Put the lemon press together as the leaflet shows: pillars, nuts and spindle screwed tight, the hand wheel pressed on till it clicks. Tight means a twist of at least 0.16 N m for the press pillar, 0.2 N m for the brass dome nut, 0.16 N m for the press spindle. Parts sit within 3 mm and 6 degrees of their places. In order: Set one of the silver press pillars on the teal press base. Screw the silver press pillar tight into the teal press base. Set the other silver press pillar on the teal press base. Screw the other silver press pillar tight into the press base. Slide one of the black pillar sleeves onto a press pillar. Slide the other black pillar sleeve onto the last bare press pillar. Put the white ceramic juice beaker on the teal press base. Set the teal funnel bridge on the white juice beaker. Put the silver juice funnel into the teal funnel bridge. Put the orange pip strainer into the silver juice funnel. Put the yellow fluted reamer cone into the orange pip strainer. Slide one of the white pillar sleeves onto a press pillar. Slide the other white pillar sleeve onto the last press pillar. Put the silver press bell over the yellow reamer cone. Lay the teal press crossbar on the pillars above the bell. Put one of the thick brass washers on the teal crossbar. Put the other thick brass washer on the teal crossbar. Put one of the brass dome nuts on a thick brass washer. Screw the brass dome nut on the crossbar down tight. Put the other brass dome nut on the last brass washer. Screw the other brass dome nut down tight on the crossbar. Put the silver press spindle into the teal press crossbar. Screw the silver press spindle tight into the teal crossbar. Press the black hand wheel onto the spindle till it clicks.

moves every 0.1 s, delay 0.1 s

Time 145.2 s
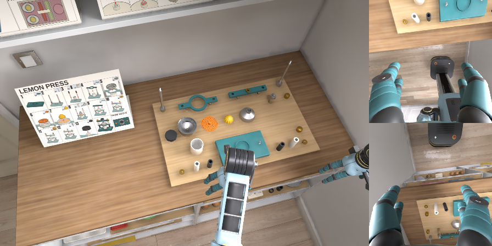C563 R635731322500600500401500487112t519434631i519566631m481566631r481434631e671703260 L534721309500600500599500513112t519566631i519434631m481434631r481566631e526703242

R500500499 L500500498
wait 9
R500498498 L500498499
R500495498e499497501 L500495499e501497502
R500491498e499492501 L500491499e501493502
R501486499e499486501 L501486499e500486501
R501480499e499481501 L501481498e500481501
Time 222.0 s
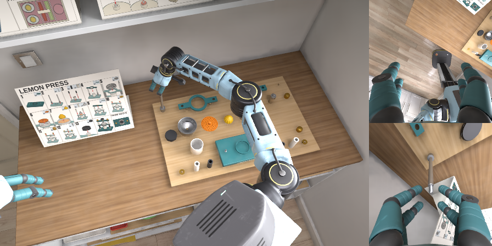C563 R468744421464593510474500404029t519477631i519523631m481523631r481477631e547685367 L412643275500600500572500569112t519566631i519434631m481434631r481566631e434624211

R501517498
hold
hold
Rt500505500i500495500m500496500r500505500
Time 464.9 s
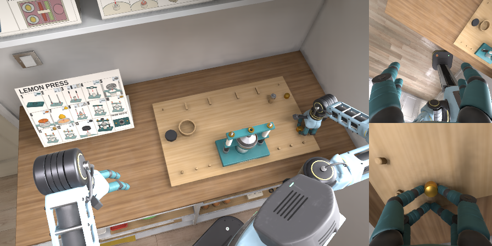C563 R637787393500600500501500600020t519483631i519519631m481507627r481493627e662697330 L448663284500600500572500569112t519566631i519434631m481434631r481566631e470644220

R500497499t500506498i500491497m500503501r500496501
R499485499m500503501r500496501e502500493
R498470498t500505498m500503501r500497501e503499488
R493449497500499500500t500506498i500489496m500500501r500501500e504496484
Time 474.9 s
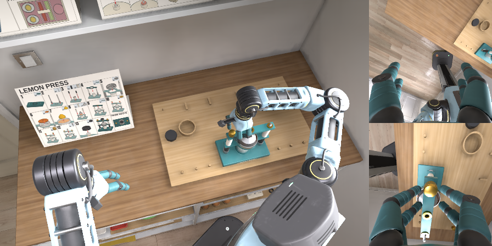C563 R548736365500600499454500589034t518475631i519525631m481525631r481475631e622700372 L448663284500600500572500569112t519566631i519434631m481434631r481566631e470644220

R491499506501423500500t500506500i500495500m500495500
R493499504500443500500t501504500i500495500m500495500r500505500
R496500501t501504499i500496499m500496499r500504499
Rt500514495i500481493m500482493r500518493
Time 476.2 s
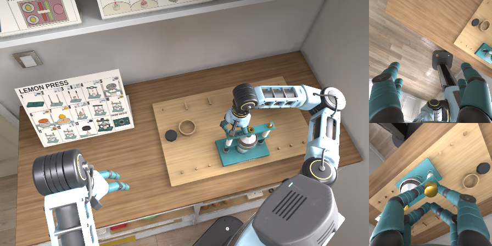C563 R546736367500600500410500544020t518483631i519519631m481506627r481494627e620700373 L448663284500600500572500569112t519566631i519434631m481434631r481566631e470644220

R508500489500579500500t500507498i501490497m500504502r500496502
R506500487500580500500t500506498i501491497e504495499
R503500486500581500500t500506498i501492497m500504501r500496501
R500500486500581500500t500505499i501493498m500504501r500496501
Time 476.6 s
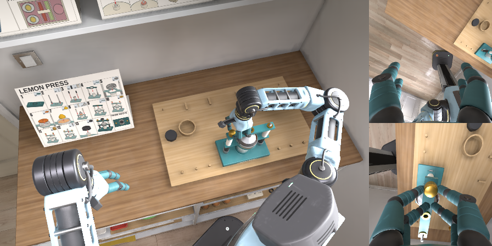C563 R548736364500600500470500595021t518482631i519519631m481509628r481491628e622700372 L448663284500600500572500569112t519566631i519434631m481434631r481566631e470644220

R498500487500581500500t500504499i501493498
R495500488500581500500t500506498i501489497m500499500r500501500
R493500489500581500500t500507498i501488496m500497499r500503499
R491500491500581500500t501508498i501487496m500496499r500504499
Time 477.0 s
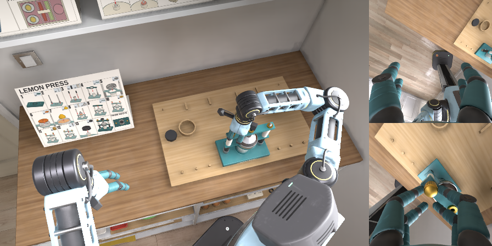C563 R548736361500600500552500585021t518482631i519520631m481512629r481488629e621699373 L448663284500600500572500569112t519566631i519434631m481434631r481566631e470644220

R489500493500581500500i501488496
R489500496500581500500t500507498i501489497m500499500r500501500e486497505
R488500498500581500500t500506498i501491498m500502501r500498501
R488500501500582500500t500505498i501493498m500504501r500496501
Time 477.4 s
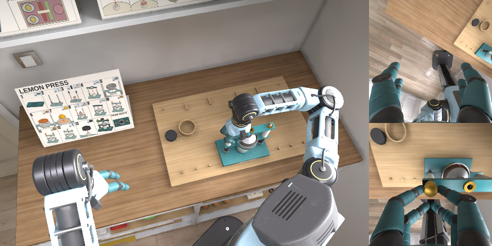C563 R544736359500600500599500516021t519482632i519519631m481508628r481491628e617699374 L448663284500600500572500569112t519566631i519434631m481434631r481566631e470644220

R489500503500581500500t500504499i501494499m500505502r500495502
R491500506500581500500t500503499i501495498m500505501r500495501
R492500508501581500500t500505499i501493498m500502501r500498501
R495500510501581500500i501492498m500499500r500500499
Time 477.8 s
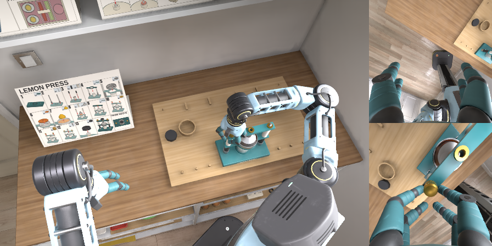C563 R541736360500600500576500436021t518482632i519520631m481513630r481487630e613699375 L448663284500600500572500569112t519566631i519434631m481434631r481566631e470644219

R497500511501581500500t500508497i501489496m500495498r500505498e499498501
R500499512500581501500t500509497i501489496m500495498r500506498e502496500
R502499512500581501500r500504499e505497500
R505499511500581501500i501489496e507498497
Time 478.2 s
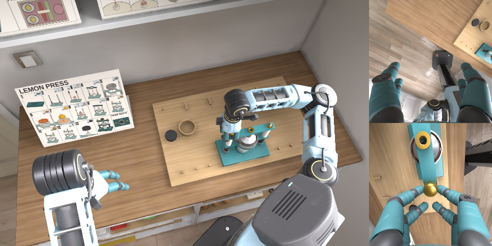C563 R539737363501600500501500400021t518482631i519519631m481510629r481489629e612698376 L448663284500600500572500569112t519566631i519434631m481434631r481566631e470644219

R508500509500581500500t500508498i501489497e508499498
R509500507500577500500t500506498i501492497e509498497
R507500504500557500500t500502499i500497499
R504499501500529500500t500499500i500501500m500501500r500499500
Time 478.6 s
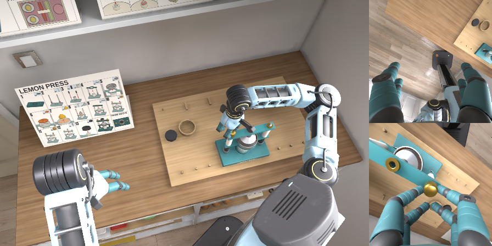C563 R541737367500600500425500434021t518482631i519519631m481509628r481491628e615698375 L448663284500600500572500569112t519566631i519434631m481434631r481566631e470644219

R499499498500490500500t500497500i500503500m500504500r500496500
R495499495500458500500t500495500i500505500m500506501r500494501
R493500492500436500500t500493500i500507500m500512502r500489502
R493500489500425500500t500496500i500504500m500512502r500489502
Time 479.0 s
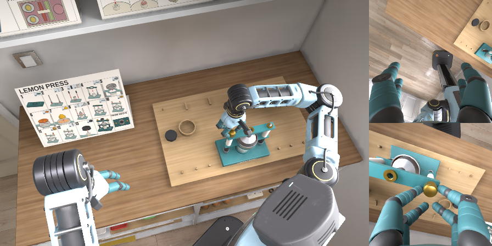C563 R541736367500600500419500441027t518479631i519522631m481512628r481488628e615698375 L448663284500600500572500569112t519566631i519434631m481434631r481566631e470644219

R495500487500421500500i500501500m500510502r500491502
R497499486500420500500r500494501
R501499486500419500500m500503501e497499502
R503499486500419500500
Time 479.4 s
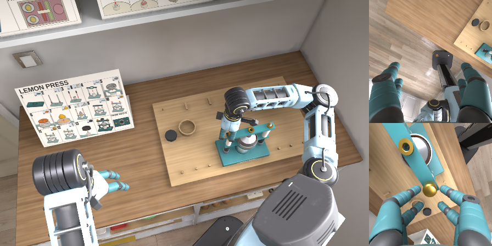C563 R539737364500600500487500401035t518474631i519525631m481523631r481477631e613699375 L448663284500600500572500569112t519566631i519434631m481434631r481566631e470644219

R506500487500419500500
R508500489500420500500m500501500r500499500
R510500491500420500500
R512499493500420500500
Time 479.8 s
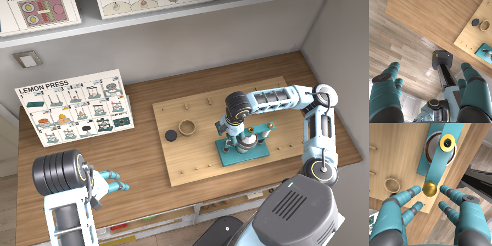C563 R540737360501600500566500425034t518474631i519525631m481524631r481476631e613699375 L448663284500600500572500569112t519566631i519434631m481434631r481566631e470644220

R513499495500419500500
R514500498500419500500
R513500501500419500500e514497496
R513500503500419500500
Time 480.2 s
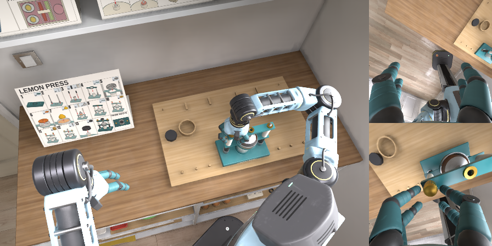C563 R544737358500600501600500501034t518474631i519525631m481525631r481475631e616699374 L448663284500600500572500569112t519566631i519434631m481434631r481566631e470644220

R512499506500419500500
R510499508500419500500
R508499510500420500500
R505500511500420499500
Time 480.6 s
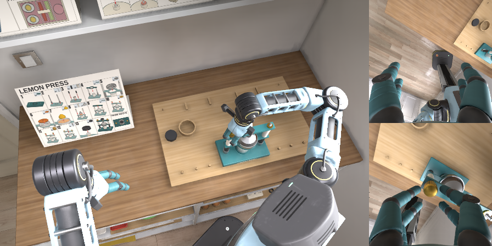C563 R547737360500600500564500577034t518474631i519525631m481525631r481475631e621699373 L448663284500600500572500569112t519566631i519434631m481434631r481566631e470644220

R503500512500419499500
R500499512500419500500
R497500511500419500500
R494500510500419500500t501506500i500495500m500495500r500504500e494499503
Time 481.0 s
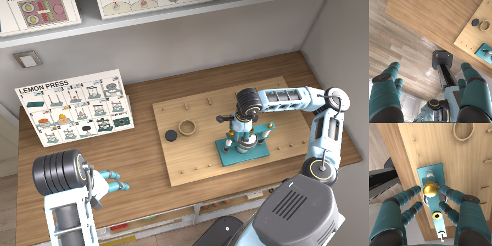C563 R548737364500600500484500599034t518474631i519525631m481525631r481475631e622700372 L448663284500600500572500569112t519566631i519434631m481434631r481566631e470644220

R492499509500419500500e492500503
R491499507500423500500t500506500i500495500r500504500
R493500504500443500500t500505500i500495500m500495500r500504500
R496500501t500501500i500496500m500496500r500504501
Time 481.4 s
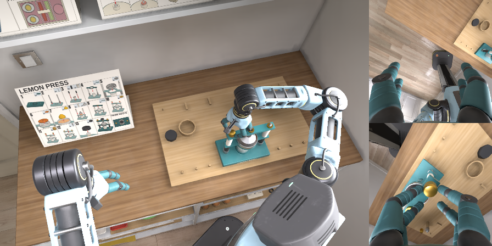C563 R546737367500600500415500553025t519480631i519521631m481521631r481479631e620700373 L448663284500600500572500569112t519566631i519434631m481434631r481566631e469644219

Rt500502499i500499499m500499500r500501500
Rt500513495i500483493m500485494r500515494
Rt500522490i500469485m500472486r500527486
Rt500524489i500466482m500470484r500529484
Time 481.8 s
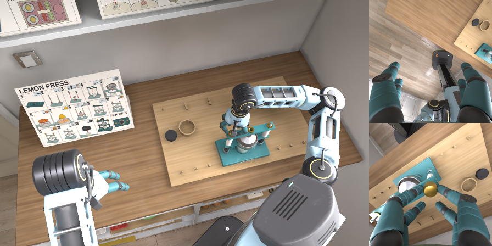C563 R545737368500600500404500527022t519481631i519519631m481516630r481483630e619700374 L448663284500600500572500569112t519566631i519434631m481434631r481566631e469644219

R501499499500503500500t500521491i500469485m500484491r500516492
R504499497500523500500t500518493i500472487m500489494r500511495
R507499495500547500500t500516494i500475489m500492496r500509496
R509499493500566500500t500515495i500477491m500494497r500507497
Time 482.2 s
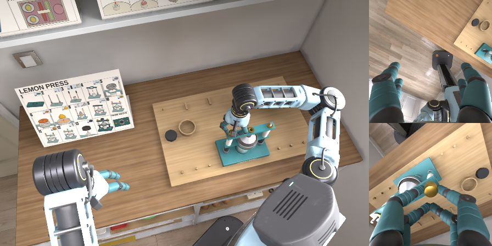C563 R545737368500600500405500531019t519483630i519518631m481505626r481494626e619700373 L448663284500600500572500569112t519566631i519434631m481434631r481566631e469644219

R509499490500576500500t500514495i500479492m500495498r500505498
R508499488500579500500t500513495i500480492m500496498r500504498
R505499487500580500500t500512496i500482493m500498499r500503499
R503499486500581500500t500510497i500483494m500499500r500501500e501497500
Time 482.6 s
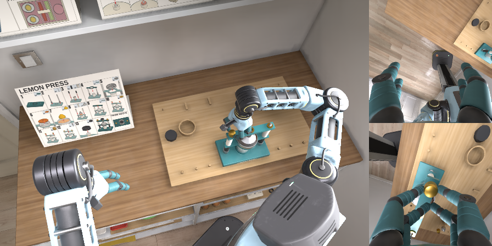C563 R548737365500600500450500587020t519483631i519519631m481505627r481493627e622700373 L448663284500600500572500569112t519566631i519434631m481434631r481566631e469644219

R500499486500581500500i500484495m500499500e498495502
R497499486500581500500t500509497i500485495m500499500r500500501
R495499487500581500500i500486495m500501500r500499500
R493499489500581500500t500508498i500487496m500502501r500498501
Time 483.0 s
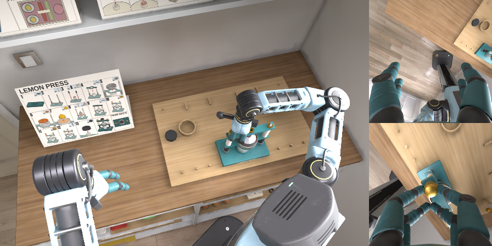C563 R548737362500600500533500594020t519482631i519519631m481506627r481492627e622699373 L448663284500600500572500569112t519566631i519434631m481434631r481566631e470644219

R491499491500581500500t500507498i500489496m500503501r500497501
R489499493500581500500t500506498m500503501
R488500496500581500500i500490497m500503501r500497501
R488500498501581500500
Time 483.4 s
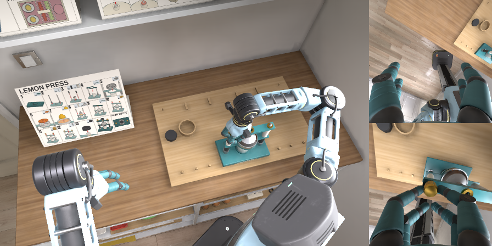C563 R545737359500600500593500537021t519482631i519519631m481509628r481490628e618699374 L448663284500600500572500569112t519566631i519434631m481434631r481566631e470644220

R488500501501581500500t500507498i500488496m500500499r500500499e487497505
R489500504501581500500t500509498i500486496m500497499r500503499
R490499506500581501500t500510497i500485495m500495498r500505498
R492499508500581501500t500511496i500484494m500495498r500505498
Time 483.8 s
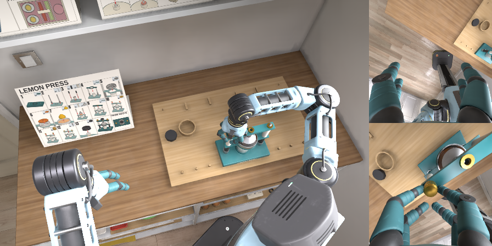C563 R541737359501600500588500453021t518482631i519519631m481510628r481489628e614699375 L448663284500600500572500569112t519566631i519434631m481434631r481566631e470644220

R495500510500581500500t500510497i500486495m500498500r500502500
R497500511500581500500t500508498i500488496m500502501r500498501
R500500511500581500500t500506498i500490497m500504502r500496502
R502500511501581500500i500492498m500505502r500495502
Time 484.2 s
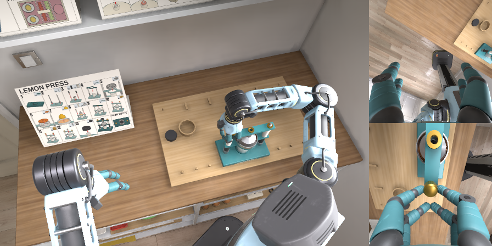C563 R539737362500600500522500403020t518482631i519519631m481507627r481492628e613699376 L448663284500600500572500569112t519566631i519434631m481434631r481566631e470644220

R505500511501581500500t500505499i500494498m500506502r500494502e506498499
R507500510500581500500t500505499e508497499
R509499508500577500500t500504499i500495498m500502500r500498500e510496496
R507500505500557500500t500501500i500498500m500499500r500501500
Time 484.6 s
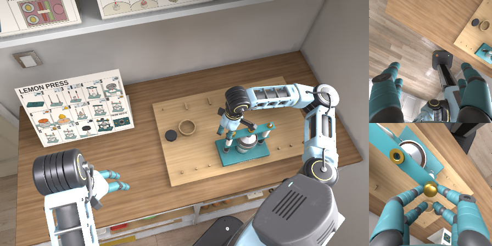C563 R540737366500600500441500419021t518481632i519519631m481513630r481486630e614698375 L448663284500600500572500569112t519566631i519434631m481434631r481566631e470644219

R504500501500529500500t500499500i500501500
R499500498500490500500t500497500i500503500m500501500r500499500
R495499494500457500500t500495500i500505500m500504500r500496500
R493499491500435500500t500493499i500506500m500510501r500491501
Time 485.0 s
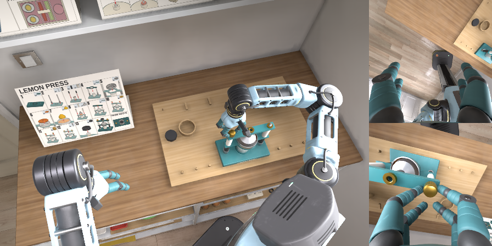C563 R542737367500600500413500451025t518480632i519521632m481512629r481486630e616698375 L448663284500600500572500569112t519566631i519434631m481434631r481566631e470644219

R493499489500425500500t500496499i500504500m500510501r500491501
R495500488500421500500m500508501r500493501
R498500487500420500500m500505501r500495501
R501499486500419500500i500500499e498498502
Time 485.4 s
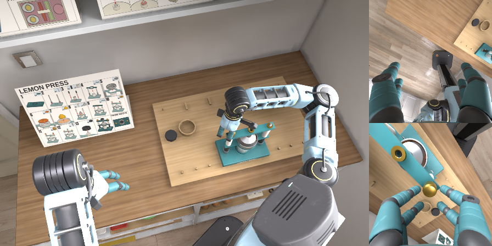C563 R539737365501600500466500406035t518474631i519526632m481522630r481478631e613698375 L448663284500600500572500569112t519566631i519434631m481434631r481566631e470644219

R503499486500419500500
R506499487500419500500t501501500m500501500r500499500
R508500489500419500500m500501500
R510500491500419500500
